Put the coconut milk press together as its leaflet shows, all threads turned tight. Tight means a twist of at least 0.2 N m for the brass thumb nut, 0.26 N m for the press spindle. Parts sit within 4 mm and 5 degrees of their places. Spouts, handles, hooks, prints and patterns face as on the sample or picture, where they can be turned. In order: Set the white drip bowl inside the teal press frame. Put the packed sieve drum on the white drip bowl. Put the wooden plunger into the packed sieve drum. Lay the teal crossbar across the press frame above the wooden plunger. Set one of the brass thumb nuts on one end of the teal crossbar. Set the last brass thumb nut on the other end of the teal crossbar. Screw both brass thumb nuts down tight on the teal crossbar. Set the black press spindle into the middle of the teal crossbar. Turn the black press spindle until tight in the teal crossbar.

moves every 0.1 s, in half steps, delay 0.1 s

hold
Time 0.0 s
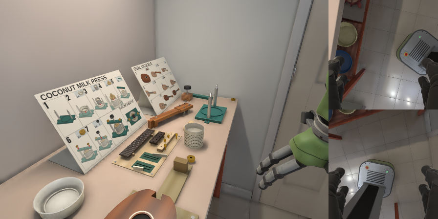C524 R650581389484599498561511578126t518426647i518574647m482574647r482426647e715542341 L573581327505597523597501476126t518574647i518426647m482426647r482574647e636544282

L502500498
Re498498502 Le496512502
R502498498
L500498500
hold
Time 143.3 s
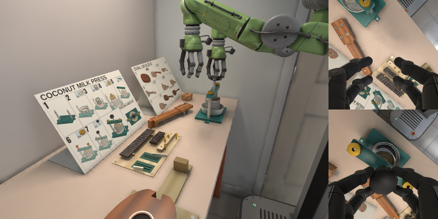C524 R566560484500600500501500400028t519478646i518522646m482524646r482478647e639522475 L528545443500600500531500405036t519526647i518474647m482474646r482526646e590506404

R502498500500612500500e498500500
R502498500500610500500e496498500
R502498500500610500500e496498500
R502498500500612500500e496498500
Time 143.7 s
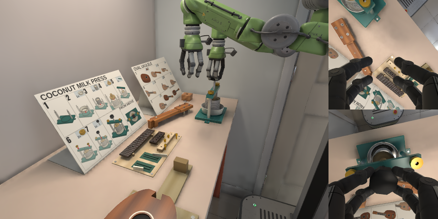C524 R566560484500600500427500432028t519478646i518522646m482524646r482478647e639522475 L528545443500600500531500405036t519526647i518474647m482474646r482526646e590506404

R502498500500612500500e496498500
R502498500500610500500e498498500
R502498500500610500500e496500500
R502498500500612500500e496500500
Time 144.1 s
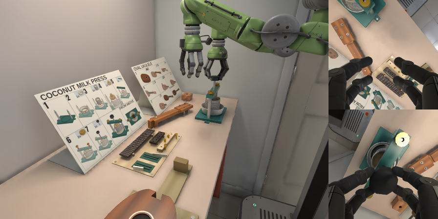C524 R566560484500600500400500509028t519478646i518522646m482524646r482478647e639522475 L528545443500600500531500405036t519526647i518474647m482474646r482526646e590506404

R502498500500610500500t499515495i500478491m500477492r500523491
R502498500500602500500t500505499i500492498m500492498r500508498
R502498500500590500500t500499500i500501500m500501500r500499500
R502498500500554500500m500501500
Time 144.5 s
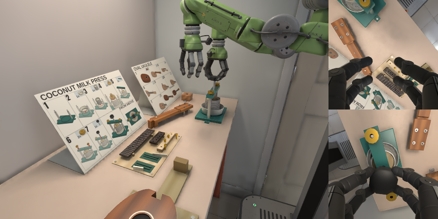C524 R566560484500600500436500577030t519477647i518522647m482524646r482477647e638524475 L528545443500600500531500405036t519526647i518474647m482474646r482526646e590506404

Rt500499500i500502500m500501500r500499500
Rt500499500i500502500m500502500r500499500
Rt500495500i500507500m500506500r500494500
R502500498500500500500t499491500i500510500m500509500r500490500
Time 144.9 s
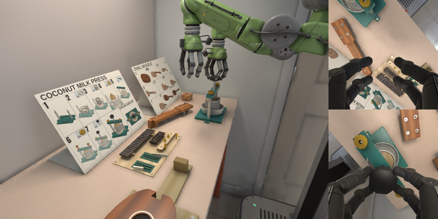C524 R566560484500600500449500586035t520474647i518525647m482527646r482475647e637525475 L528545443500600500531500405036t519526647i518474647m482474646r482526646e590506404

Ri500507500m500506500r500491499
Rt499497500i500503500m500502500r500496499
R502498500500492500500
R502498500500458500500t500501500r500501500
